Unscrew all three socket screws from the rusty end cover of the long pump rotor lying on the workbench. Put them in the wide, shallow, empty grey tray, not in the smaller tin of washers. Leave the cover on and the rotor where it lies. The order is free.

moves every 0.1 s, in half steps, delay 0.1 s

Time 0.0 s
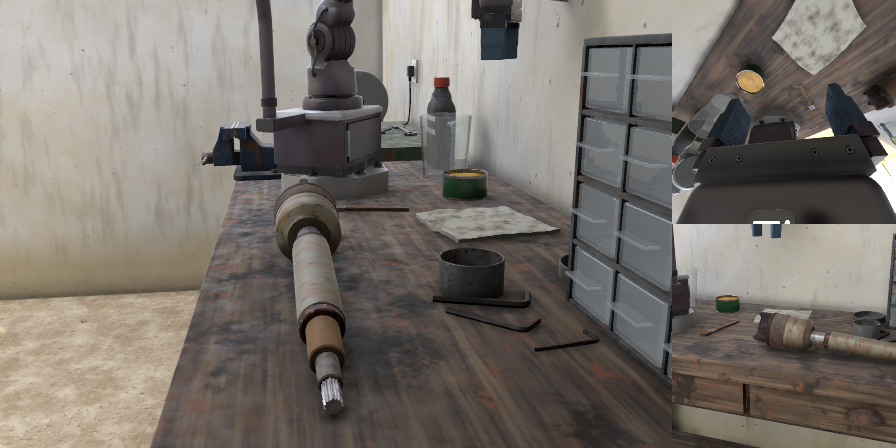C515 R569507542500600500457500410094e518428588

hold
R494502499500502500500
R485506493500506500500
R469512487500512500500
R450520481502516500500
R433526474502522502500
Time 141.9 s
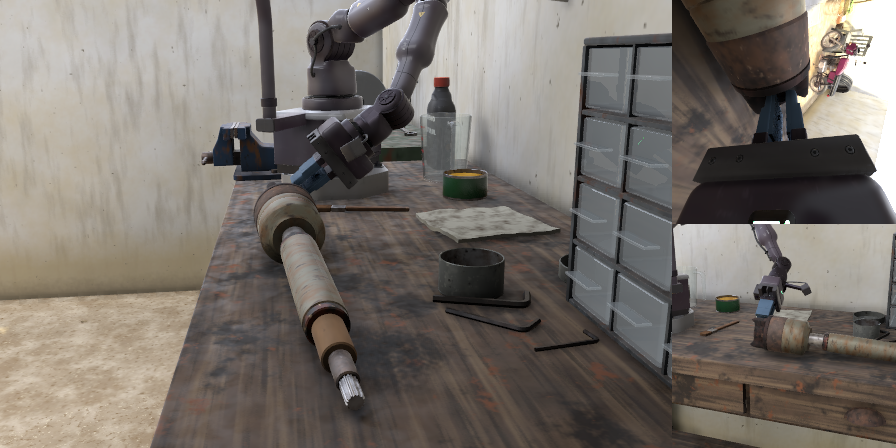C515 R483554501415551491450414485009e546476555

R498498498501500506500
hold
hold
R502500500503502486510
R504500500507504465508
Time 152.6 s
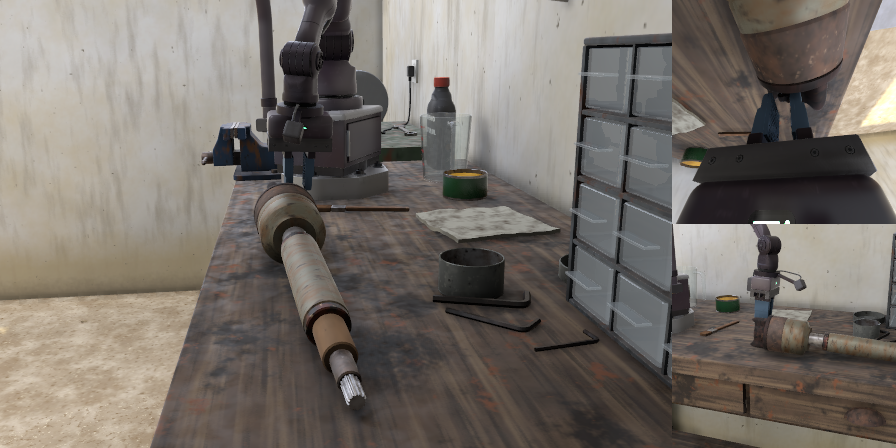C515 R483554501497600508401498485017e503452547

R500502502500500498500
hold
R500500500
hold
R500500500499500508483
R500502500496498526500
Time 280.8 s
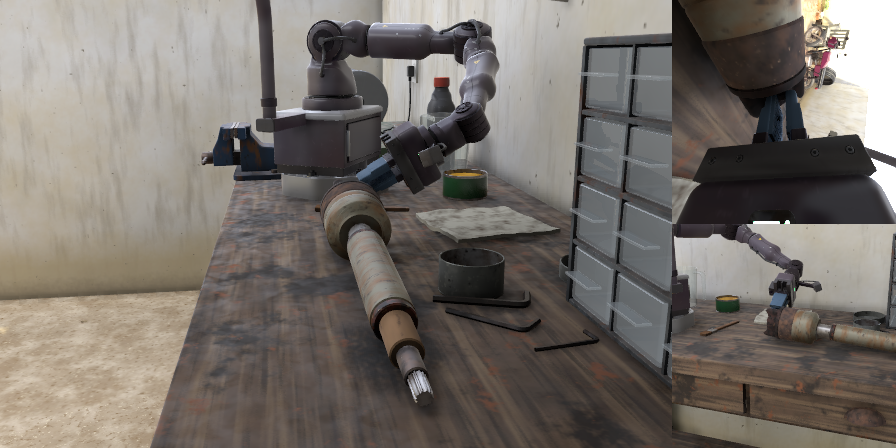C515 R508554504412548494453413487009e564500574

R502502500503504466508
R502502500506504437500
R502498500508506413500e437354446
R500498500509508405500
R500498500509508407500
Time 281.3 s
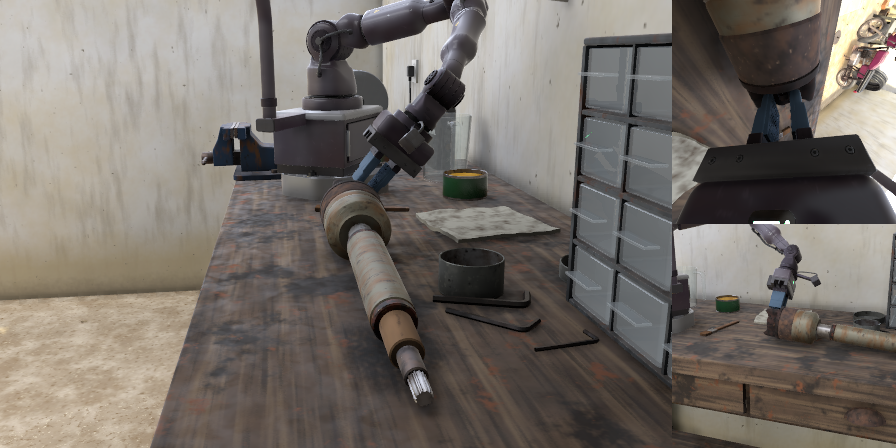C515 R508554504443582501419443485017e556478566

R502498498507506427500
R502498496504504453500
R500500500502502478500
R500502500
hold
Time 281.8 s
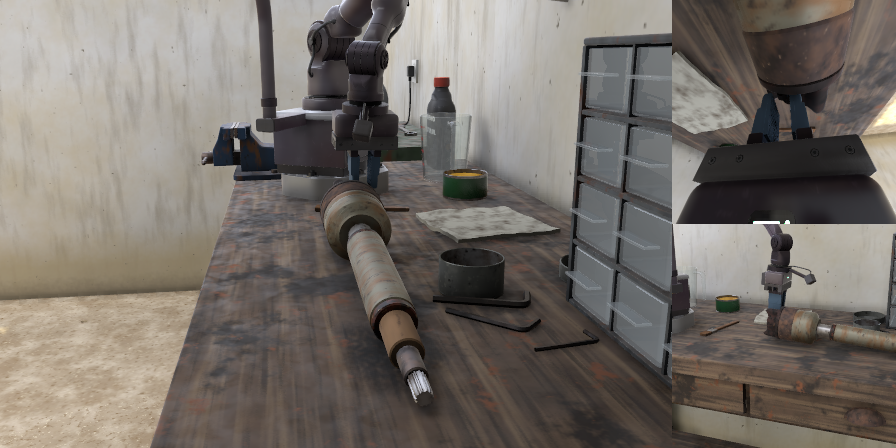C515 R508554504497600508401498488017e532458554

hold
R498504500500498520483
R498504502496496545500
R498506502493492575500e617584553
R496504500491492601500e639638573
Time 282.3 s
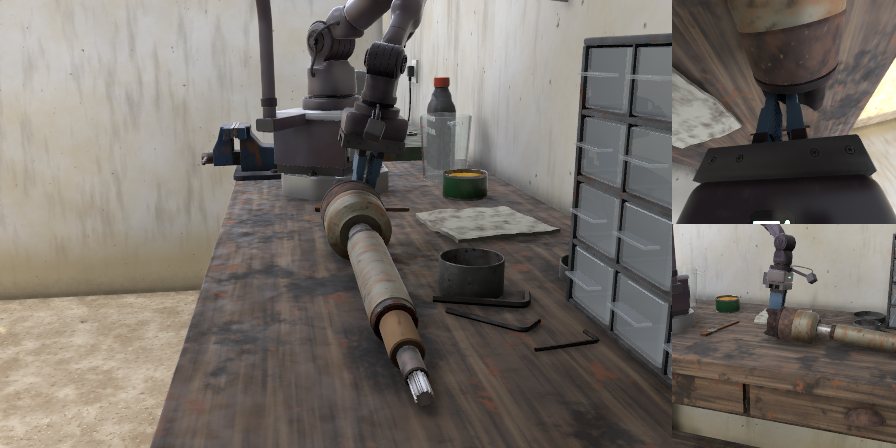C515 R508554504475597505404476487010e539461557

R498502500488490610500e618674579
R498502500488490606500
R498500500492494569500
R500500500496496524500
hold
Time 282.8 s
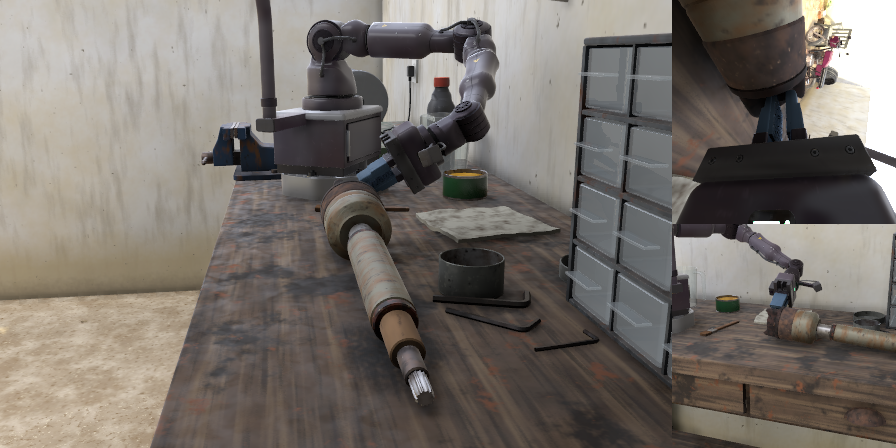C515 R508554504413548494453413487009e564500574

hold
R500500500501502486510
R502500500503502466508
R502500500506504437500
R502500500510508413500
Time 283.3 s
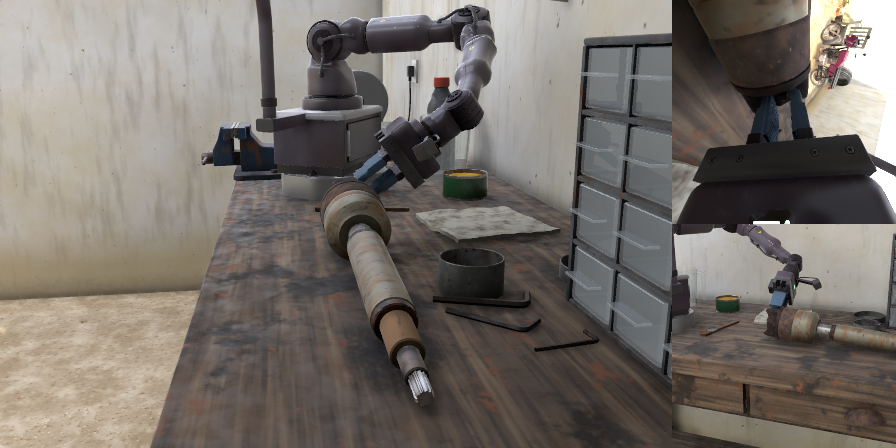C515 R508554504428570498431429485017e561486570

R500500500511510403500e397352431
R500498500509508407500
R502498498505504429500
R502498498504502453500
R500500500502502478500
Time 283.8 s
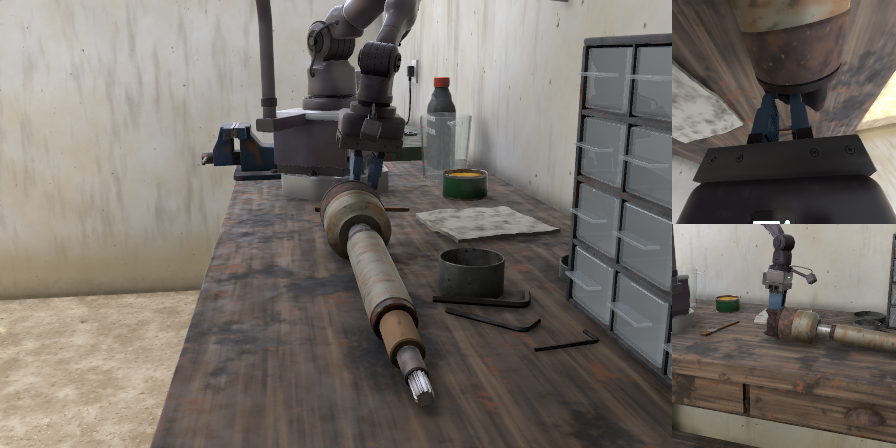C515 R509554504494600507401495488017e534459554

R500502500501502494500
hold
hold
R498504500498498520483
R496504502496496545500
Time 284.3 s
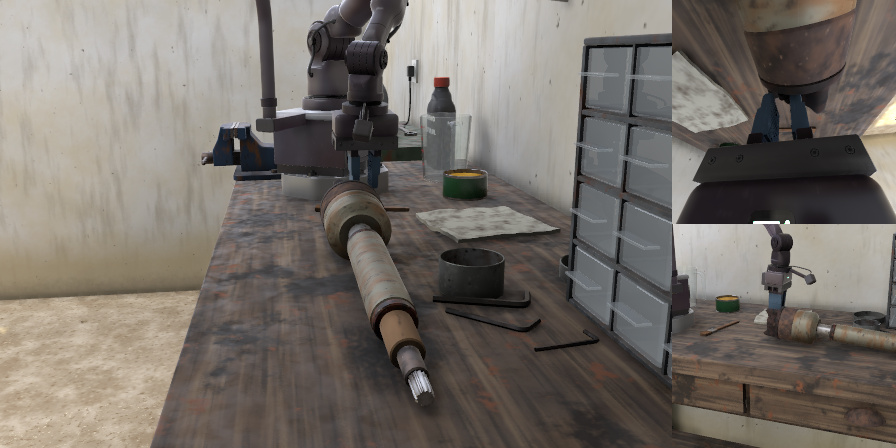C515 R508554503491599507401492488010e535459555

R498506502495494575500
R496504502491492599500e637636572
R498504502488490610500
R498502500488490606500
R500502500492492567500
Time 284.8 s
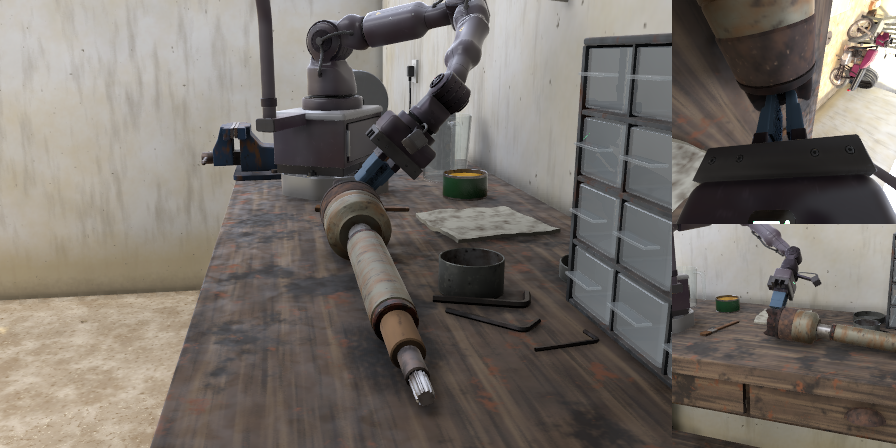C515 R508554503424565497436424486009e560485569

R500502500498496524500
hold
hold
R500502500501500486510
R500500500503502466508
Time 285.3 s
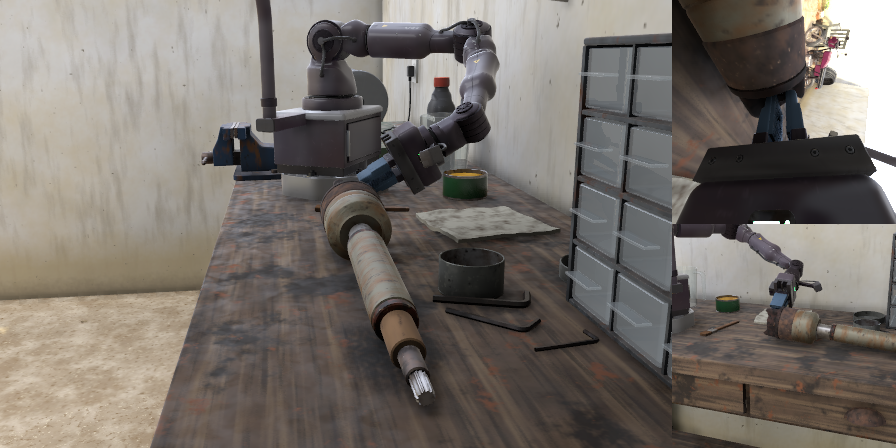C515 R508554504413549494452413487009e564500574

R500500500506506437500
R502500500510508413500e434354444
R502500502511508403500e397352433
R500500500509508407500e375378431
R500498498505506429500
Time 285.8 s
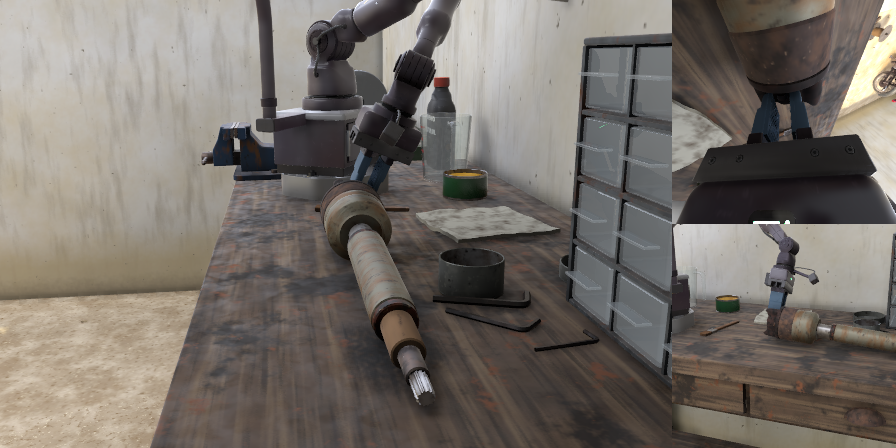C515 R508554504475597506404476487017e543464558

R502498498504502453500
R502500500502500478500
R500502500501500494500
hold
hold
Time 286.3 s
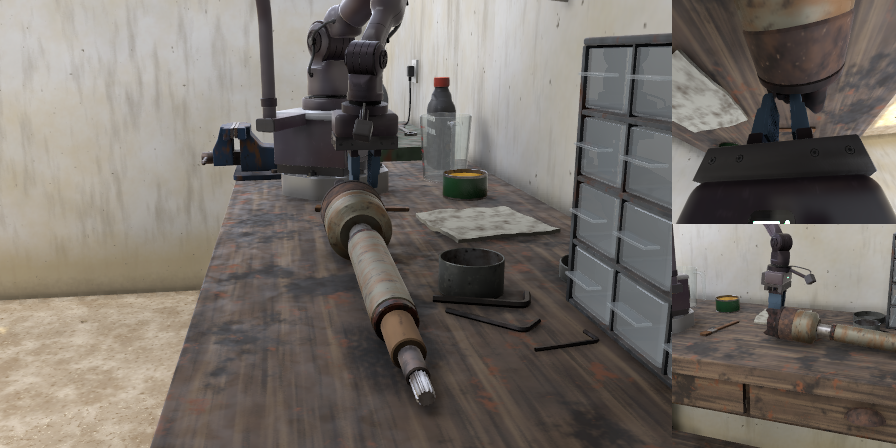C515 R509554504497600508401498488017e532458554

R498504500498498520483
R498506500496496545500
R498506502493494575500
R496504500489492601500
R496504500488490610500e620678577
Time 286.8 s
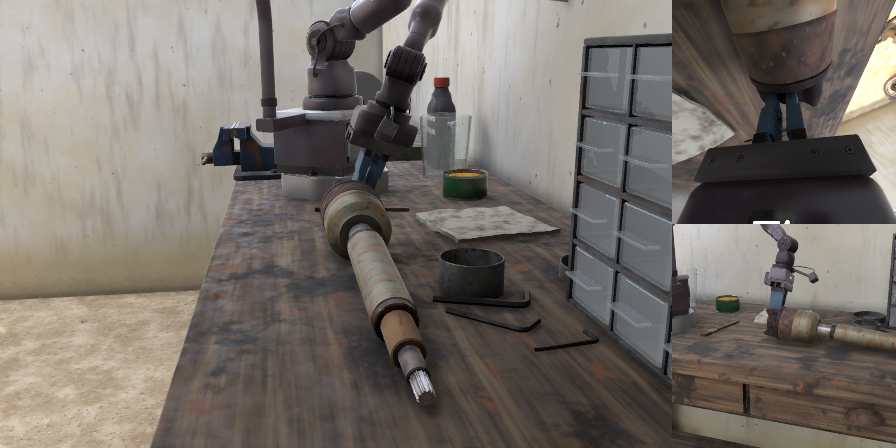C515 R508554504447585501416448486009e554474564

R498502500488490606500
R500502500492494567500
R500502500496498524500
hold
hold
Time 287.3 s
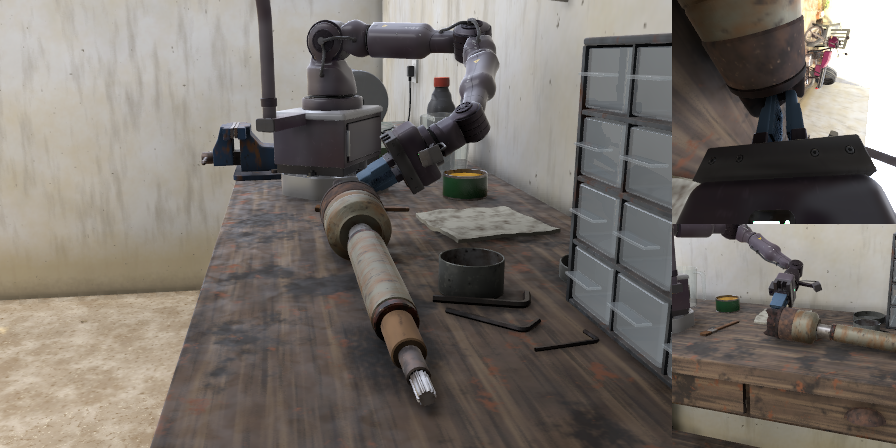C515 R508554504413548494453413487009e564500574

R500502500501500486510
R502502500503502466508
R500498498506506437500
R502498500510508413500
R502500502511508405500e397352431
